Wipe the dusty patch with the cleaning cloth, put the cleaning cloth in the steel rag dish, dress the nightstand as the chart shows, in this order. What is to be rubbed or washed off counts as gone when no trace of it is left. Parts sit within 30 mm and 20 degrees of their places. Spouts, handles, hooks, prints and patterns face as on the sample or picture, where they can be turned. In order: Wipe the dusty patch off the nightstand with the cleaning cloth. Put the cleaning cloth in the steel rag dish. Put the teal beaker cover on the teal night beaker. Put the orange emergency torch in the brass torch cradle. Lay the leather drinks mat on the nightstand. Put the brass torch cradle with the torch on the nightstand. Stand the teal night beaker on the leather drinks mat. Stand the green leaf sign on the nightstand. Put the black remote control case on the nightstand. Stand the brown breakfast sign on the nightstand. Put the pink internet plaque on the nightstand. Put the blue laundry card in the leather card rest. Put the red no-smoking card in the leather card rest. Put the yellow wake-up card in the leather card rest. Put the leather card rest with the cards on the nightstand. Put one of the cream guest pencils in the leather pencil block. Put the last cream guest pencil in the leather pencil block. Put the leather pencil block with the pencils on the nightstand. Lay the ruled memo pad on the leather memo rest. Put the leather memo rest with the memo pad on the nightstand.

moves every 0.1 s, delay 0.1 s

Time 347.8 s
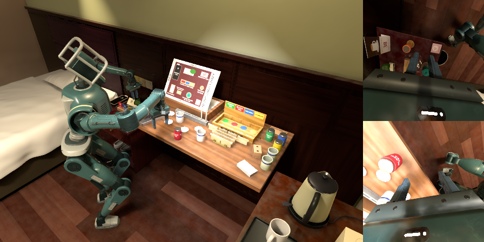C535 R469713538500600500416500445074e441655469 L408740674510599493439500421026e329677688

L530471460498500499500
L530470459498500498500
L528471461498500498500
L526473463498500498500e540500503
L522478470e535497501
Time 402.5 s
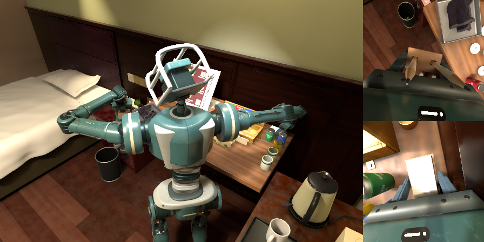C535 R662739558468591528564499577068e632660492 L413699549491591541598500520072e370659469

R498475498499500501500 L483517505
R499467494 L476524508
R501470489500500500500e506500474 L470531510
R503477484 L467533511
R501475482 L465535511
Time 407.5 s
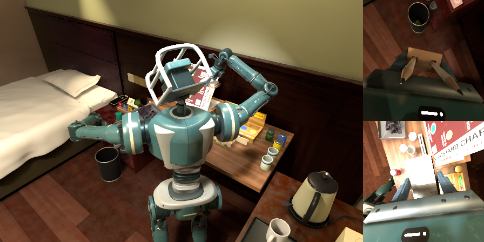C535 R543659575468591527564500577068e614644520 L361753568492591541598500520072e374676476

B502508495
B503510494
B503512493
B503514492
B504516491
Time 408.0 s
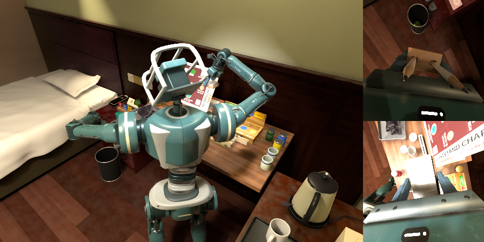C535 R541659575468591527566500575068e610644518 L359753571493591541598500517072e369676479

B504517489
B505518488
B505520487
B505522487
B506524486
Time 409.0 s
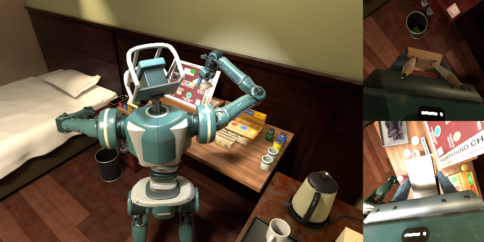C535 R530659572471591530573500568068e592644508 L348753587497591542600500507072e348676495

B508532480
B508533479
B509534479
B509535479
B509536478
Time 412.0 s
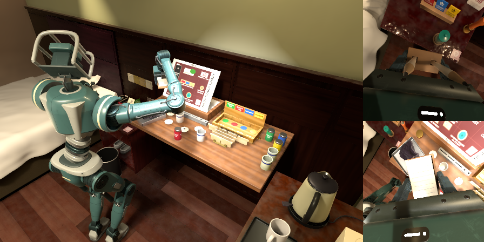C535 R470659578491591541598500521068e490644491 L321753683519591538590500456072e274676604

B509535479
B509533480
B508532480
B508530481
L500499499 B507529482
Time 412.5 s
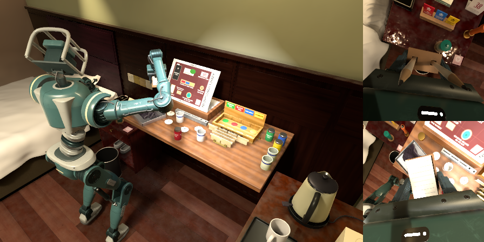C535 R461659582494591541599500513068e476644493 L322753699522591536586500448072e269676622

B507528482
B507527483
B506525485
B506523486
B505521486
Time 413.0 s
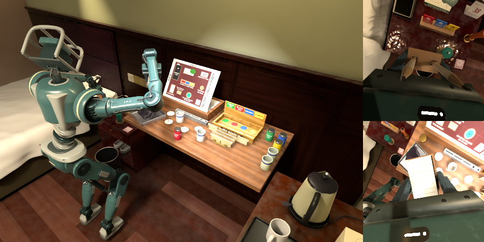C535 R455659585497591542600500507068e465644496 L323753710524591535582500443072e265676637

B505520487
B505519488
B504517490
B504515491
B503514492
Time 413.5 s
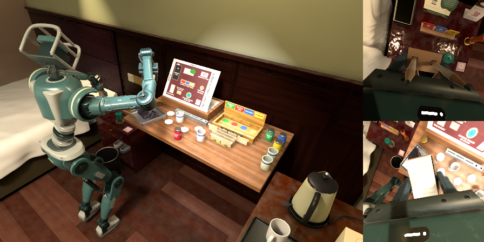C535 R451659587498591542600500503068e457644498 L324753717525591534580500440072e264676647

B503512492
B502510493
B502508495
B501506497
B501504498
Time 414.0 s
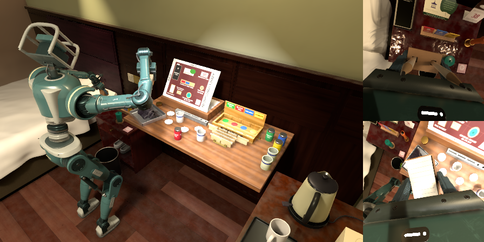C535 R449659588499591542600500501068e453644499 L325753722526591533579500438072e263676652

B501502498
hold
hold
hold
hold
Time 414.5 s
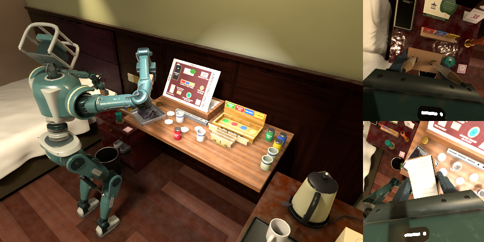C535 R449659588500591542600500500068e452644499 L326753722526591533578500438072e263676653

R500500500 L500500500
R500504500e500504500 L500503500e500504500
R500509499e500510500 L500509499e499510500
R500515499e500516500 L500515500e499516500
R500520500e500520500 L500520500e500520500
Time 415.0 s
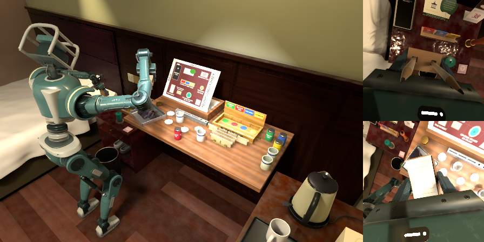C535 R449662588500591542600500500068e452648499 L326756722526591533578500438072e263680653

R500524500e500523499 L500525500e501523500
R500525500e500524499 L500526500e501524500
R500524499e500524499 L499524500e500524500
R500524499e500523499 L500522500e500523500
R499522499e500522500 L500522500e500522500
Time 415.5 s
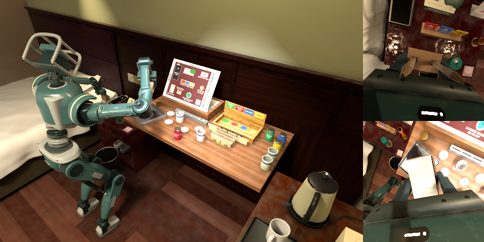C535 R449676588500591542600500500068e452661498 L325770722526591533578500438072e264693653

R500522500e500522501 L500521500e500522500
R500519500e500521501 L500519500e499520500
R500519500e500521501 L500519500e499520500
R499520500e500521500 L500519500e499521500
R500521500e500521500 L499520499e499522500
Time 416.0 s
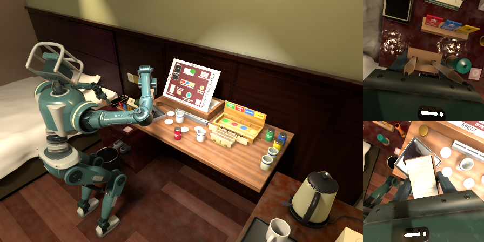C535 R449688588500591542600500500068e452672498 L326782722526591533578500438072e264704653

R500521499e500521500 L499522499e500522500
R500520499e500521500 L500520500e500520500
R500520499e500520500 L500519500e500520500
R500517500e500519501 L500517500e499518500
R500518500e500519500 L500519500e500519500
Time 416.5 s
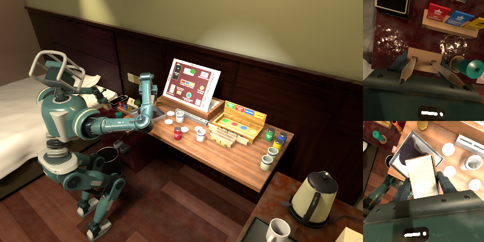C535 R449699588500591542600500500068e452683498 L325793722526591533578500438072e264715653

R499518500e500519500 L500518500e500519500
R500516499e500517501 L500515500e499517500
R500509499e500514502 L500508500e497513500
hold
L500500500
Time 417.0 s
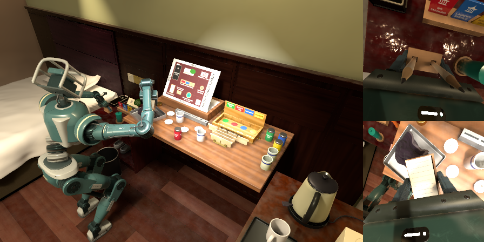C535 R449705588500591542600500500068e452691499 L326799722526591533578500438072e263723653

hold
R500501500
hold
L499500499
L499502496
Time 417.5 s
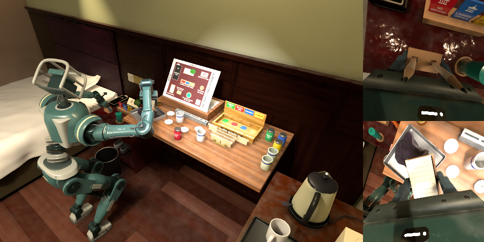C535 R449705588500591542600500500068e452691499 L326799722526591533578500438072e263723653

L499506493500499500500
L498514491
L498520491
L499522494
L500520498
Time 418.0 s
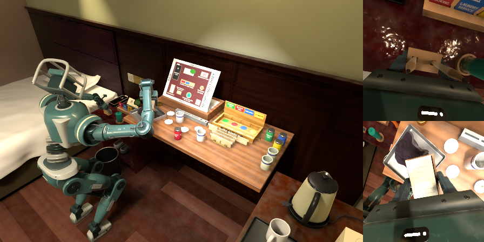C535 R449705588500591542600500500068e452691499 L325806718526591533579500438072e263725652

L500515500
L499509500
hold
hold
L500502499500500500518
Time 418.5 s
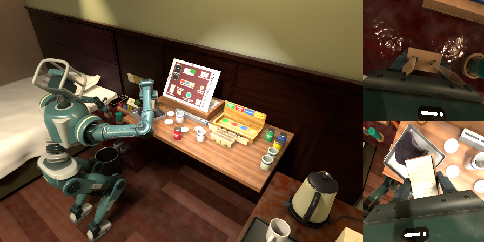C535 R449705588500591542600500500068e452691499 L325811718526591533579500439072e264727652

L500503499
L500502500
hold
hold
R499499499 L500496499
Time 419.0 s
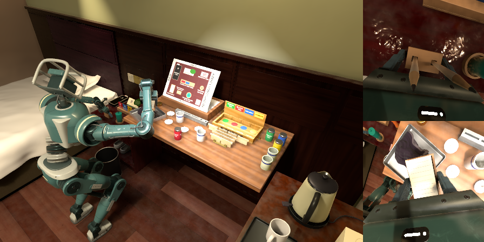C535 R449705588500591542600500500068e452691499 L325812718526591533579500439090e265728652

R498498499 L499491498
R498497499 L497481498
R499498499 L496471496
L496464495
L496463494
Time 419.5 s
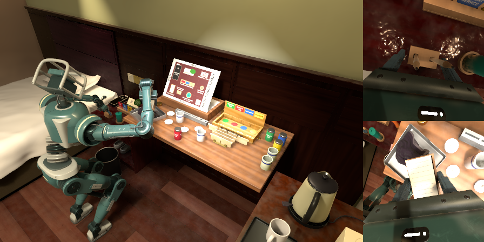C535 R448705588500591542600500500068e452691499 L324802717526591534579500439090e258722651

L496462495
L495462495
L495462494
L496463494
L497470495
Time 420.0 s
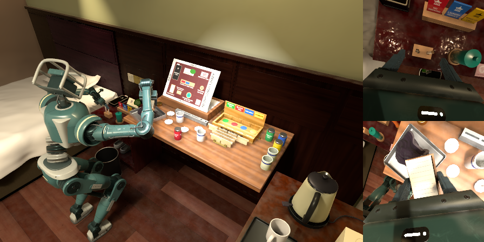C535 R448705588500591542600500500068e452691499 L321780713526591534579500439090e250714649

L498479497
L499488499
hold
hold
hold
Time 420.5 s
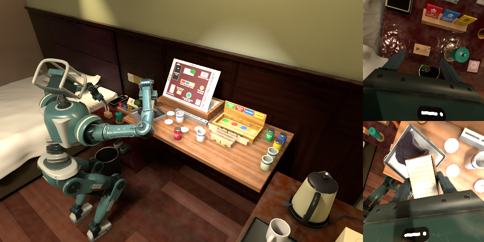C535 R448705588500591542600500500068e452691499 L320774713526591533579500439090e248713648

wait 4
B500500501
B500504508
B500510522
B499517537
B499524550
